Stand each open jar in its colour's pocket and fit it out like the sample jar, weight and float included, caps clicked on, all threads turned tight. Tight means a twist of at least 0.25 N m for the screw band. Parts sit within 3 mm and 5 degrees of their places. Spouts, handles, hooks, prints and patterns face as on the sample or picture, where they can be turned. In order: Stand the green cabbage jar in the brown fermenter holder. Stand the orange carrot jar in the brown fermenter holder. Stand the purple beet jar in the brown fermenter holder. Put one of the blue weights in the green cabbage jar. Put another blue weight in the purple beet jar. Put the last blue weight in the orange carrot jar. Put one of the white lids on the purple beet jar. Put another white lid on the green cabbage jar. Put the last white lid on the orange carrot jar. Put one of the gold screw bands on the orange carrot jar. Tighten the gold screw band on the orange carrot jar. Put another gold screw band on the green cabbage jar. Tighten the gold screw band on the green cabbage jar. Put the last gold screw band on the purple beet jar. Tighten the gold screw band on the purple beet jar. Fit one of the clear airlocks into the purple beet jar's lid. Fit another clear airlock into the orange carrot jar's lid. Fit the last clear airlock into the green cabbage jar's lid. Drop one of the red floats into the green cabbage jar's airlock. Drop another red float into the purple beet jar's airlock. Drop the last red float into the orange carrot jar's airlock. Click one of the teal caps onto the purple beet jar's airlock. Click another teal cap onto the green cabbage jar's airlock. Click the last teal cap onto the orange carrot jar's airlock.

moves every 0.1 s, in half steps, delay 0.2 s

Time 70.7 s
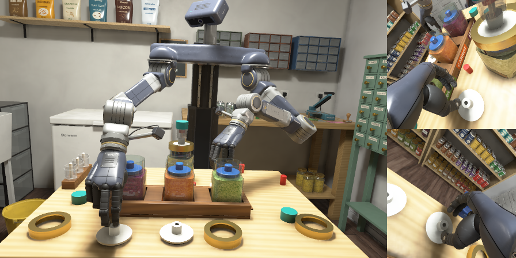C511 R464575384500600500506500400043t515518624i524576625m506576625r490540566l478539560e439529485 L531573457499600499566502575024t515473624i523434626m507434625r490460566l479461560e615546513

hold
hold
hold
hold
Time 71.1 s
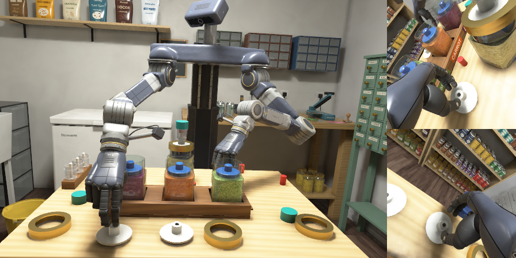C511 R464575384500600500506500400043t515518624i524576625m506576625r490540566l478539560e439529485 L532575458499600500566501575024t515473624i523434626m507434625r490460566l479461560e615547515

R499516504t500504500i500497500m500496500 Lt500504500i500496500m500496500
R497534504t500505500i500496500 Lt500509500i500490500m500490500
R497536504t500505500m500496500
R499528504t500504500i500496500m500496500 Lm500495500
R499514504t500503500i500496500m500496500
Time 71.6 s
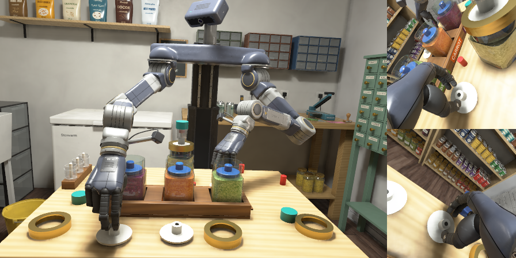C511 R463581384500600500506500400035t515522624i524572625m506572625r490540566l478539560e440531486 L532575458499600500566501575040t515480625i523426626m507425625r490460566l479461560e615547514

Rt500503500i500496500m500496500
R500498502t500503500i500496500m501496500
Rt500504500i500496500m501496500
R502498502t500504500i500496500m500495500
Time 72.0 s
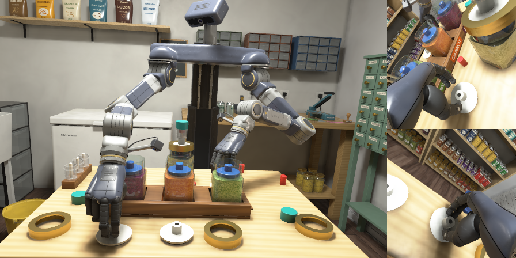C511 R463583384500600500505500400026t515526624i524567625m506567625r490540566l478539560e440532486 L532575458499600500566501575043t515482624i523424626m507424625r490460566l479461560e615547514

Rt500504500i500496500m500495500
Rt500504500i500496500m500495500
Rt500499500i500496500m500501500
Rt500501499i499500500m500499499
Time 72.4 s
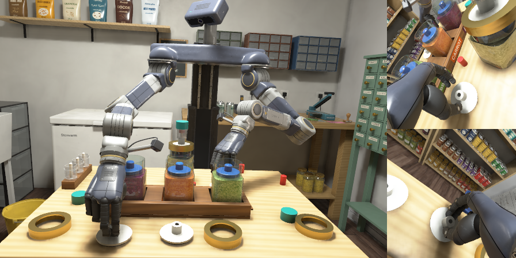C511 R463583384500600500506500400019t515529624i524563625m506562625r490540566l478539560e440532486 L532575458499600500566501575043t515482624i523424626m507424625r490460566l479461560e615547514

Rt501509498i499499499m500496498r500500499l500500499
Rt501515496i499496498m499493497r500500497l501500497
Rt501513497m499494498
Rr500500497l501501497
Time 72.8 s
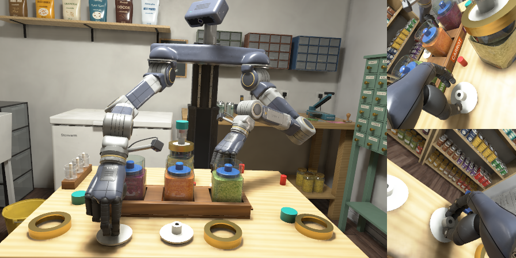C511 R463583384500600500506500400017t515530624i523563625m507562625r490540565l478539559e440532486 L532575458499600500566501575043t515482624i523424626m507424625r490460566l479461560e615547514

Ri499494499m500494498r500500497l501500498
R500496502r500500497l500500498
R500486502m500493498r500500497l500500498
R502474502t500512496i499494498r500500497l500500498
